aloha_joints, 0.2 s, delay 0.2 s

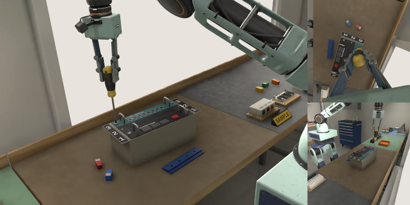R joints -30 55 -49 51 39 87 54, 661 114 288, 0 0 -100, 87 49 0, 31. Torso joints 451. Base. Camera -154 602 639, 70 -57 -44, -65 -76 -6
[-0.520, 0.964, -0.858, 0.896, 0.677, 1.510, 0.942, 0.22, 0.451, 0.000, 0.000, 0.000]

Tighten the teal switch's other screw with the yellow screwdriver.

[-0.550, 1.031, -1.011, 0.873, 0.819, 1.559, 1.849, 0.00, 0.452, 0.000, 0.000, 0.000]
